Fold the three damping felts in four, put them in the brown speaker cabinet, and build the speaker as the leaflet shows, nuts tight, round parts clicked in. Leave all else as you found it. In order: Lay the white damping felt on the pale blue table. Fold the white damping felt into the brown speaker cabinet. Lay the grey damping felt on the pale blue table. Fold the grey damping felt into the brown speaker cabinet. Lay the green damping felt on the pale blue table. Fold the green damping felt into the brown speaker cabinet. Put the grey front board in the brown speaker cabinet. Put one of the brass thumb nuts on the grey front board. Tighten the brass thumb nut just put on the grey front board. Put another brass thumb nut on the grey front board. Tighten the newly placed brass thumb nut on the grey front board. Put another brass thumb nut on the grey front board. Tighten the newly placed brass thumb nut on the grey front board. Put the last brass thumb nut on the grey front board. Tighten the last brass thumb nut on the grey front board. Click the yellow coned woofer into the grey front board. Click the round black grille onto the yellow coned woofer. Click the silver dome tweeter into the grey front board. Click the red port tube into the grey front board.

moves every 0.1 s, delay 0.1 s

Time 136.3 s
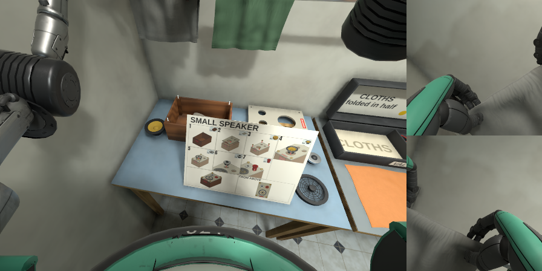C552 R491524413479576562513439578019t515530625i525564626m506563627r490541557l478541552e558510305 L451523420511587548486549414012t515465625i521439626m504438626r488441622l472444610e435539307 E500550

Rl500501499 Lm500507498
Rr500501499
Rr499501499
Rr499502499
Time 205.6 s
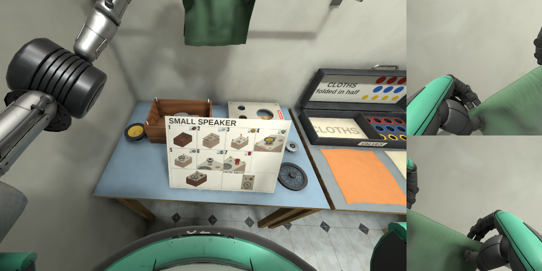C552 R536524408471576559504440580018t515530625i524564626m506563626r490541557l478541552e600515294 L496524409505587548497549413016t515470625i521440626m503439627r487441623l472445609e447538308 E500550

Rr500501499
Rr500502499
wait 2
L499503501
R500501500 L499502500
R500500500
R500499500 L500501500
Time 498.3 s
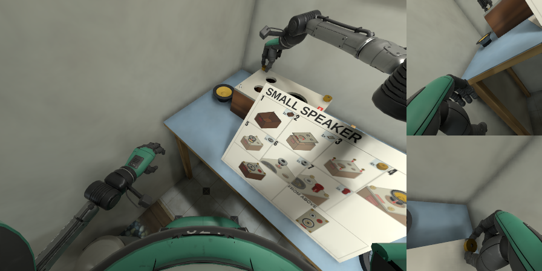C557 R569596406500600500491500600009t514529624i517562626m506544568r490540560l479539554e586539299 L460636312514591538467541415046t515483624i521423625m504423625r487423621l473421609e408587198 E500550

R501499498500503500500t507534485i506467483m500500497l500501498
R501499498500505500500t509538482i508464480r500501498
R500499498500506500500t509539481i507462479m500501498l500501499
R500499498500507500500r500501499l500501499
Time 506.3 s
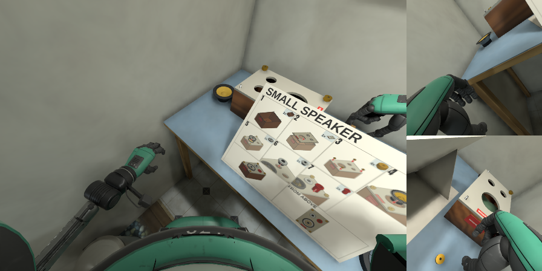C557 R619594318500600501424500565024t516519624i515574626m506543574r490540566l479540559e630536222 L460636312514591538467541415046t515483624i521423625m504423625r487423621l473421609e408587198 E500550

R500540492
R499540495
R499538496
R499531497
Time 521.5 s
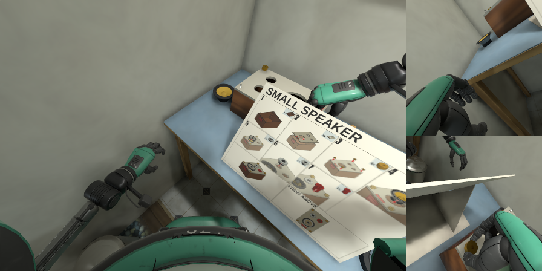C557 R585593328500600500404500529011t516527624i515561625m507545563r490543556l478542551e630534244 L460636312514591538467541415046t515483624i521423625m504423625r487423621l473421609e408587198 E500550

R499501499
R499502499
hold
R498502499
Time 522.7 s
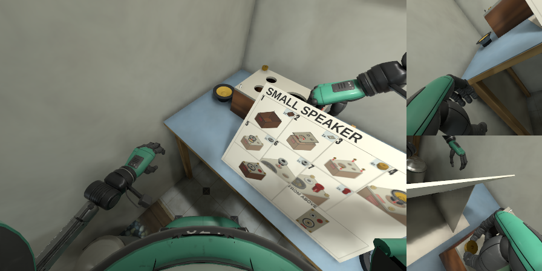C557 R585593328500600500404500529011t516527624i515561625m507545563r490543556l478542551e629535245 L460636312514591538467541415046t515483624i521423625m504423625r487423621l473421609e408587198 E500550

R499501500
R499500502
R500500502
R500500500
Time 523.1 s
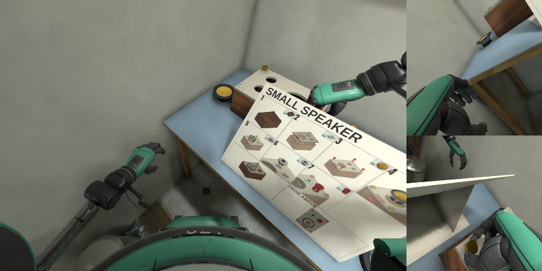C557 R585593329500600500404500529011t515527624i515561625m507545563r490543556l478542551e629534245 L460636312514591538467541415046t515483624i521423625m504423625r487423621l473421609e408587198 E500550

R500499499
hold
R500498498
R500498497
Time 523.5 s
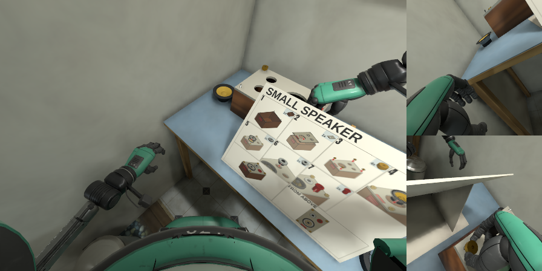C557 R585592329500600500404500529011t514528624i515562625m507545563r490543556l478542551e629534245 L460636312514591538467541415046t515483624i521423625m504423625r487423621l473421609e408587198 E500550

hold
R499501499t503515496
R499502499
hold
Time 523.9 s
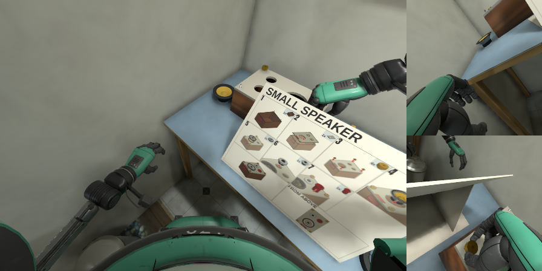C557 R586592328500600500404500529011t514528624i515562625m507545563r490543556l478542551e629534245 L460636312514591538467541415046t515483624i521423625m504423625r487423621l473421609e408587198 E500550

R498502499
R498502499
R499502499
R499502499
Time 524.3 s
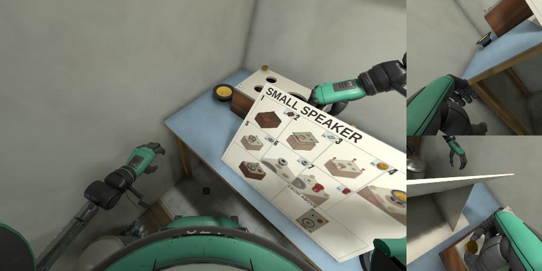C557 R586593328500600500404500529011t515528624i515562625m507545563r490543556l478542551e629534245 L460636312514591538467541415046t515483624i521423625m504423625r487423621l473421609e408587198 E500550

hold
R498501499
R499500498
hold
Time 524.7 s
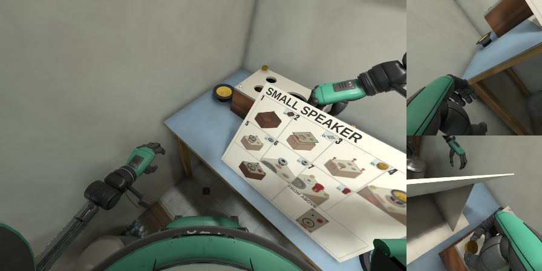C557 R586593329500600500404500529011t515528624i515562625m507545563r490543556l478542551e629535245 L460636312514591538467541415046t515483624i521423625m504423625r487423621l473421609e408587198 E500550

R499499498
R499498497
R499499497
R499501498
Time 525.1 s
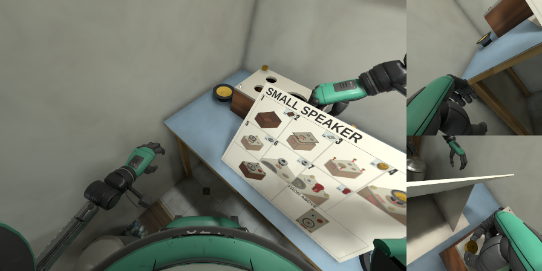C557 R586592328500600500404500529011t515528624i515562625m507545563r490543556l478542551e629534244 L460636312514591538467541415046t515483624i521423625m504423625r487423621l473421609e408587198 E500550

R498502499
R499502500
R499502499
R499502499
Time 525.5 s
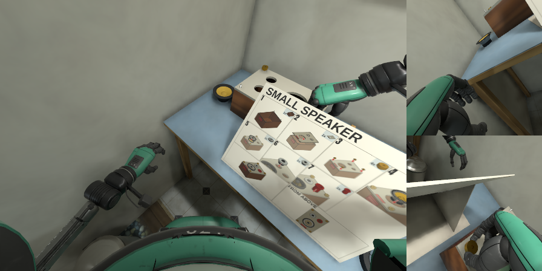C557 R586593328500600500404500529011t515528624i515562625m507545563r490543556l478542551e629534244 L460636312514591538467541415046t515483624i521423625m504423625r487423621l473421609e408587198 E500550

hold
R499501500
R498500499
hold
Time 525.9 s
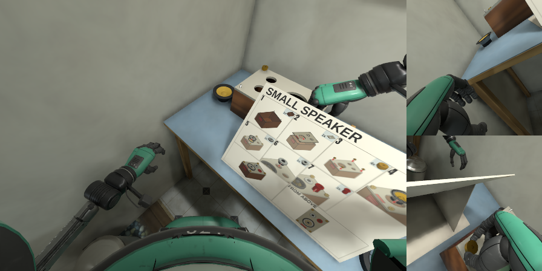C557 R586593328500600500404500529011t515528624i515562625m507545563r490543556l478542551e630535244 L460636312514591538467541415046t515483624i521423625m504423625r487423621l473421609e408587198 E500550

R498499498
R497498498
R497500499
hold
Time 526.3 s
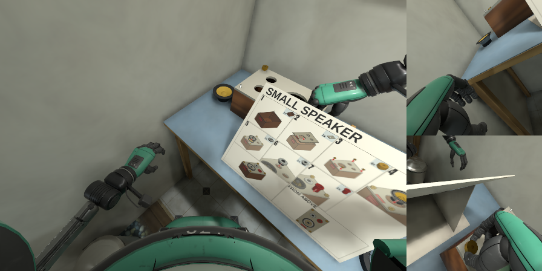C557 R585592327500600500404500529011t515528624i515562625m507545563r490543556l478542551e629534244 L460636312514591538467541415046t515483624i521423625m504423625r487423621l473421609e408587198 E500550

R499502499
R499502499
hold
R499502499
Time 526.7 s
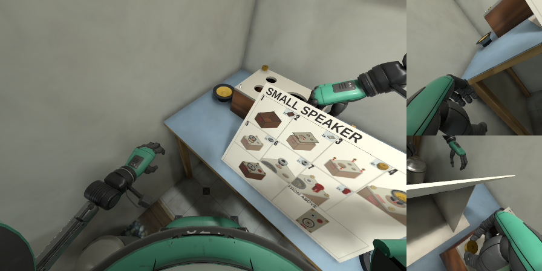C557 R585593328500600500404500529011t515528624i515562625m507545563r490543556l478542551e629535244 L460636312514591538467541415046t515483624i521423625m504423625r487423621l473421609e408587198 E500550

hold
R499500499
R498499500
R498500500
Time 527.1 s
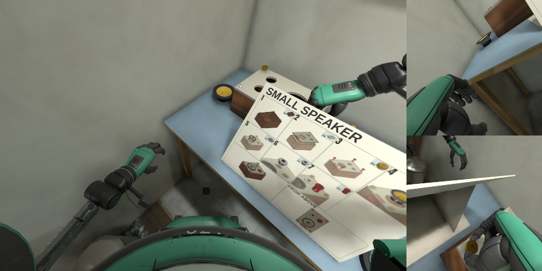C557 R585593328500600500404500529011t515528624i515562625m507545563r490543556l478542551e630535244 L460636312514591538467541415046t515483624i521423625m504423625r487423621l473421609e408587198 E500550

R498501500
R499502499
R499502499
R499502499
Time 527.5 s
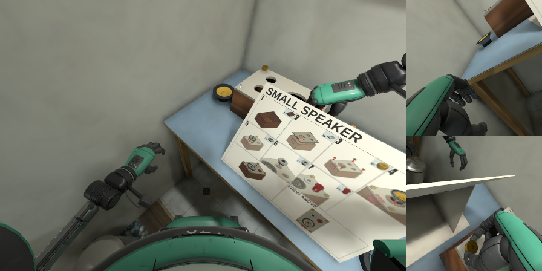C557 R585593328500600500404500529011t515528624i515562625m507545563r490543556l478542551e629535244 L460636312514591538467541415046t515483624i521423625m504423625r487423621l473421609e408587198 E500550

R498501499
R498500500
R499500500
R499501499
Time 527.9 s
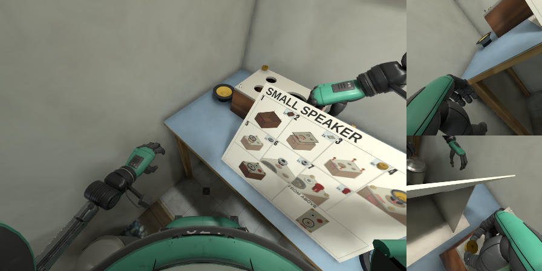C557 R585593328500600500404500529011t515528624i515562625m507545563r490543556l478542551e629535244 L460636312514591538467541415046t515483624i521423625m504423625r487423621l473421609e408587198 E500550

R499502499
hold
R499502499
R499502500
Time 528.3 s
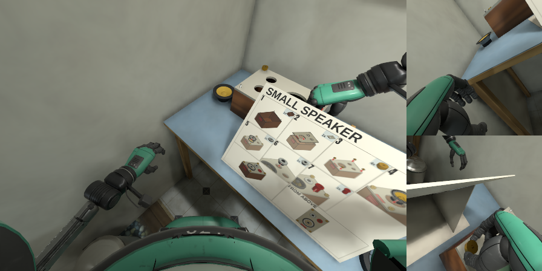C557 R585593328500600500404500529011t515528624i515562625m507545563r490543556l478542551e630535245 L460636312514591538467541415046t515483624i521423625m504423625r487423621l473421609e408587198 E500550

R498501501
R499500500
R499501499
hold
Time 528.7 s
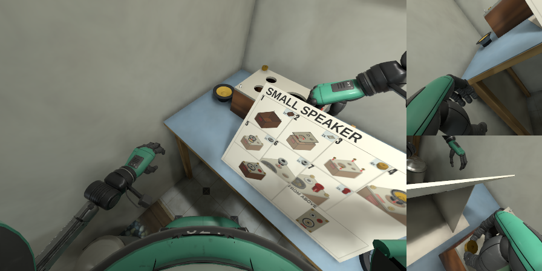C557 R585593328500600500404500529011t515528624i515562625m507545563r490543556l478542551e629535245 L460636312514591538467541415046t515483624i521423625m504423625r487423621l473421609e408587198 E500550

hold
hold
hold
R499500501
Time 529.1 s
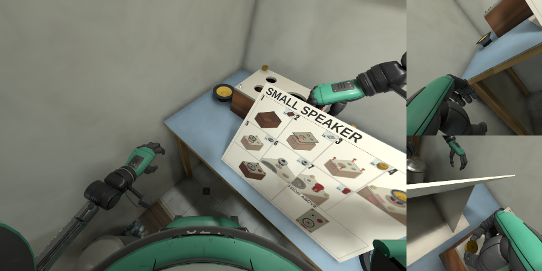C557 R585593328500600500404500529011t515528624i515562625m507545563r490543556l478542551e629535245 L460636312514591538467541415046t515483624i521423625m504423625r487423621l473421609e408587198 E500550

R499500502
R499499502
R500498500
R500499499
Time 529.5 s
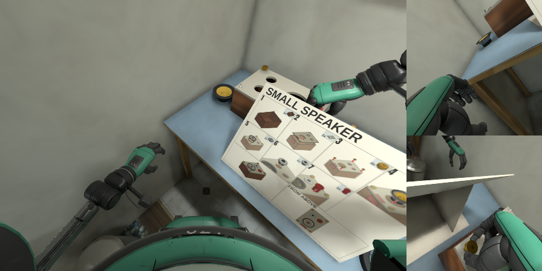C557 R585593329500600500404500529011t515528624i515562625m507545563r490543556l478542551e629535245 L460636312514591538467541415046t515483624i521423625m504423625r487423621l473421609e408587198 E500550

hold
R499501499
R499502499
hold
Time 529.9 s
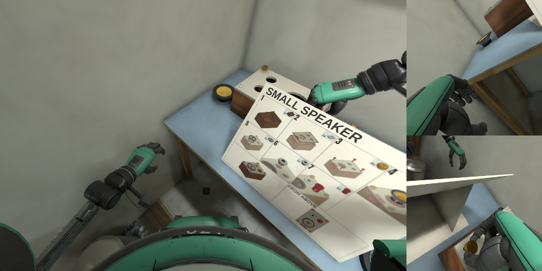C557 R585592329500600500404500529011t515528624i515562625m507545563r490543556l478542551e629535245 L460636312514591538467541415046t515483624i521423625m504423625r487423621l473421609e408587198 E500550

R498502499
R498502498
R499501498
R500500498
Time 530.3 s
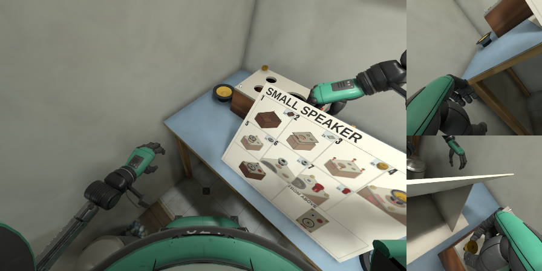C557 R585593329500600500404500529011t515528624i515562625m507545563r490543556l478542551e629535245 L460636312514591538467541415046t515483624i521423625m504423625r487423621l473421609e408587198 E500550

R500500499
R500499499
R500498498
R500499498
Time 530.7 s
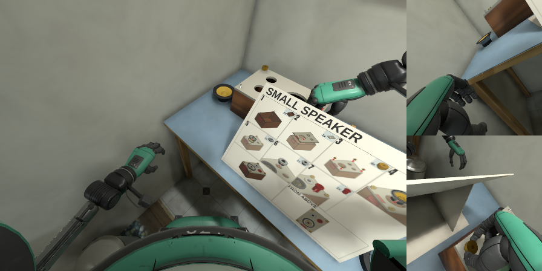C557 R586593329500600500404500529011t515528624i515562626m507545563r490543556l478542551e629535245 L460636312514591538467541415046t515483624i521423625m504423625r487423621l473421609e408587198 E500550

R499501499
R499502499
R499502499
R499502499
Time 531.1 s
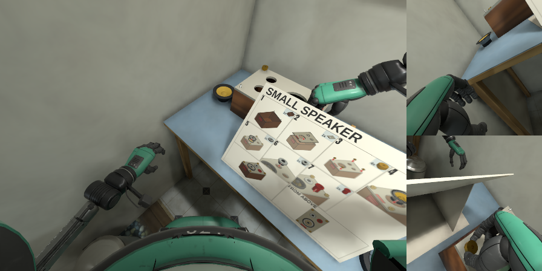C557 R586593329500600500404500529011t515528624i515562625m507545563r490543556l478542551e629535245 L460636312514591538467541415046t515483624i521423625m504423625r487423621l473421609e408587198 E500550

hold
R498502499
R498501499
R499500498
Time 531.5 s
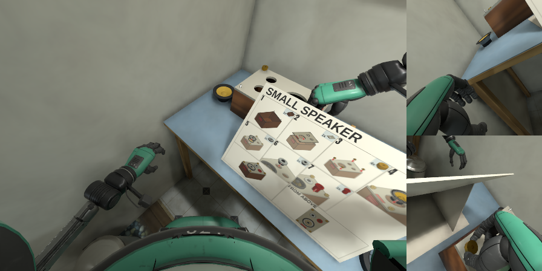C557 R586593329500600500404500529011t515528624i515562625m507545563r490543556l478542551e629535245 L460636312514591538467541415046t515483624i521423625m504423625r487423621l473421609e408587198 E500550

R499500497
R499499497
hold
hold
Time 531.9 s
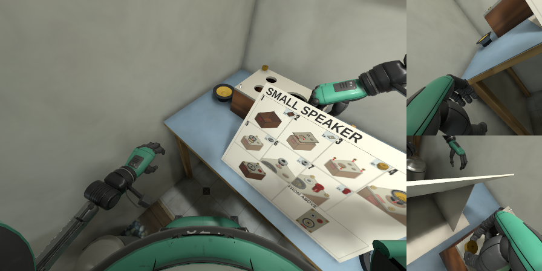C557 R586593328500600500404500529011t515528624i515562626m507545563r490543556l478542551e629535244 L460636312514591538467541415046t515483624i521423625m504423625r487423621l473421609e408587198 E500550

R498500499
R498501499
R498502499
R499502499
R499502499
hold
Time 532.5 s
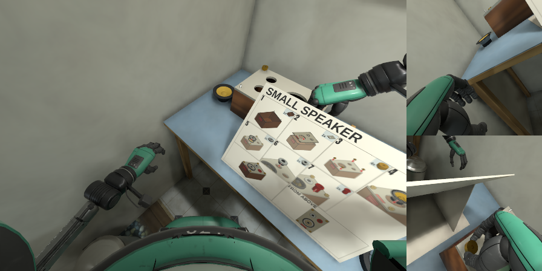C557 R586593328500600500404500529011t515528624i515562625m507545563r490543556l478542551e629535244 L460636312514591538467541415046t515483624i521423625m504423625r487423621l473421609e408587198 E500550

R500501498
R499500498
hold
R498499498
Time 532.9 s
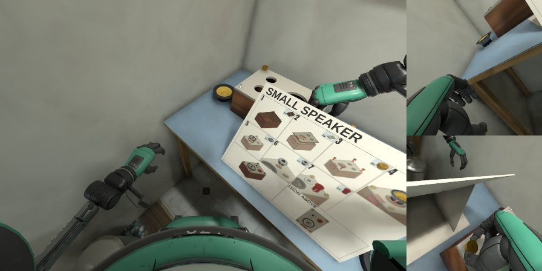C557 R586593328500600500404500529011t515528624i515562626m507545563r490543556l478542551e630535244 L460636312514591538467541415046t515483624i521423625m504423625r487423621l473421609e408587198 E500550

R497498498
R497499499
R498501499
R499502499
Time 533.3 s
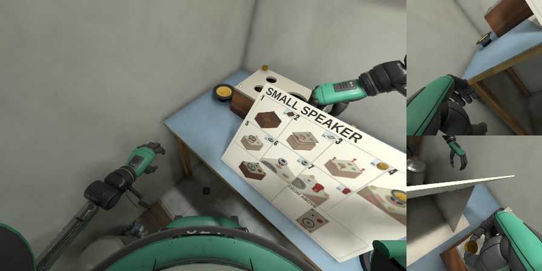C557 R585592328500600500404500529011t515528624i515562626m507545563r490543556l478542551e629535244 L460636312514591538467541415046t515483624i521423625m504423625r487423621l473421609e408587198 E500550

R499502499
R499502499
R499502499
hold
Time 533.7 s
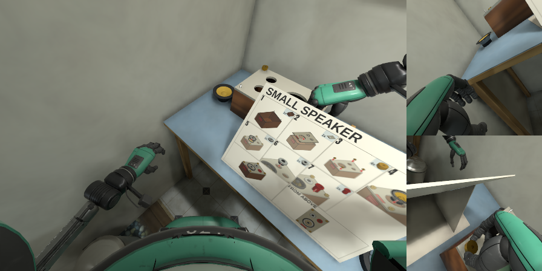C557 R585593328500600500404500529011t515528624i515562625m507545563r490543556l478542551e630535244 L460636312514591538467541415046t515483624i521423625m504423625r487423621l473421609e408587198 E500550

R499501500
R498500500
hold
hold
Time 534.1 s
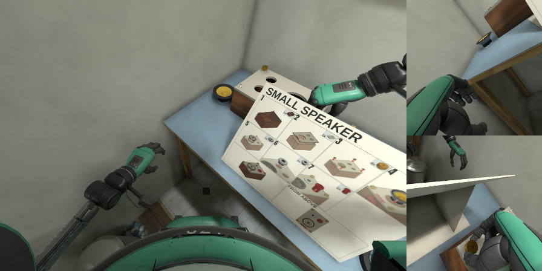C557 R585593328500600500404500529011t515528624i515562625m507545563r490543556l478542551e630535244 L460636312514591538467541415046t515483624i521423625m504423625r487423621l473421609e408587198 E500550

R499501499
R499502499
hold
hold
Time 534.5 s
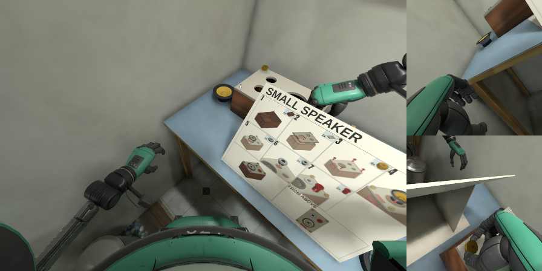C557 R585593328500600500404500529011t515528624i515562625m507545563r490543556l478542551e630535244 L460636312514591538467541415046t515483624i521423625m504423625r487423621l473421609e408587198 E500550

R498501500
hold
hold
R499500500
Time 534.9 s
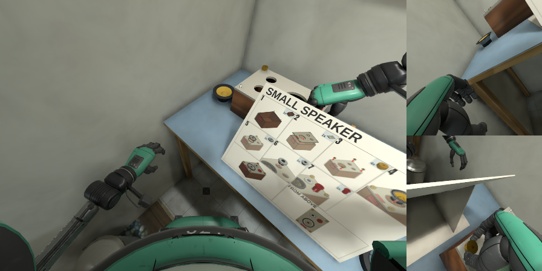C557 R585593328500600500404500529011t515528624i515562625m507545563r490543556l478542551e629535244 L460636312514591538467541415046t515483624i521423625m504423625r487423621l473421609e408587198 E500550

R498499501
R498499501500500501500
R498499501
hold
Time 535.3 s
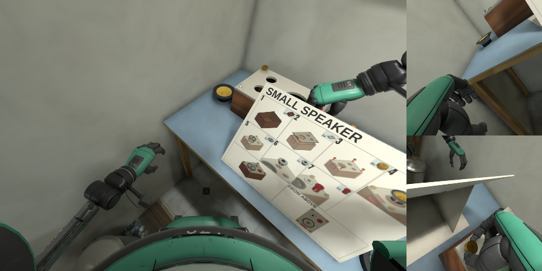C557 R585592328500600500404500529011t515528624i515562626m507545563r490543556l478542551e629535245 L460636312514591538467541415046t515483624i521423625m504423625r487423621l473421609e408587198 E500550

hold
R499500499
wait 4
R499501499
R499502499
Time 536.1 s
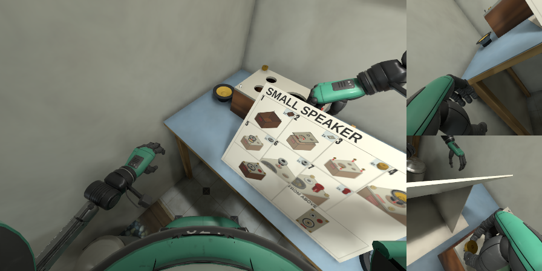C557 R585592329499600500404499529011t515528624i515562626m507545563r490543556l478542551e629535245 L460636312514591538467541415046t515483624i521423625m504423625r487423621l473421609e408587198 E500550

R499503499
hold
R499502499
R499502499
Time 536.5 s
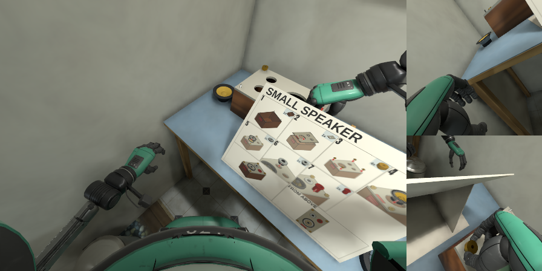C557 R585593329499600500404499529011t515528624i515562626m507545563r490543556l478542551e629535245 L460636312514591538467541415046t515483624i521423625m504423625r487423621l473421609e408587198 E500550

R499502498501500499500
R499502499
R499502499
R499502499
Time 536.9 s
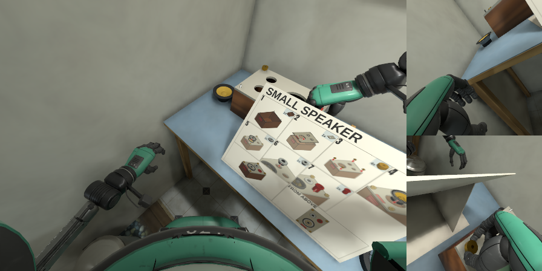C557 R585594329500600501404500529011t515528624i515562626m507545563r490543556l478542551e629535245 L460636312514591538467541415046t515483624i521423625m504423625r487423621l473421609e408587198 E500550

R499502499
R499502499
R499502499
R499503498
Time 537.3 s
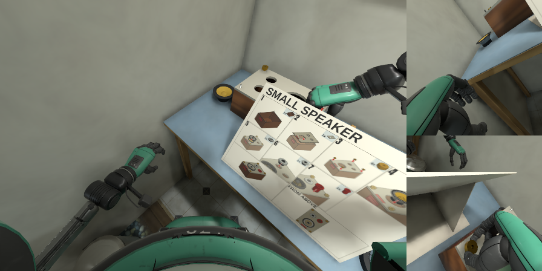C557 R585595329500600501404500529010t515528624i515562626m507545563r490543556l478542551e629535245 L460636312514591538467541415046t515483624i521423625m504423625r487423621l473421609e408587198 E500550

hold
R499499499
hold
hold
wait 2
